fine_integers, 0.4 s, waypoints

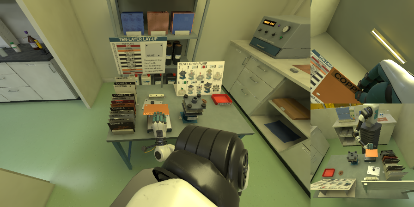R 296 -400 177, 64 -77 3, 8 10 99, 0, tips 16 41 124, 21 52 126, 3 51 124, -12 51 120, -29 49 109. Base. Head -52 46. Camera 39 -68 706, 43 -55 -72, -78 -62 0
29558,-39987,17653,14317,6244,4481,0,1591,4142,12372,2070,5203,12568,327,5126,12427,-1207,5136,12047,-2861,4937,10940,0,0,0,-9016,7987

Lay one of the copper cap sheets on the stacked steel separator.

26435,-39907,14453,13483,6649,5010,0,1891,7643,10372,1907,2999,11457,447,4287,11979,-1185,4972,11983,-2761,4837,10940,-7,-9,4,-9010,7985
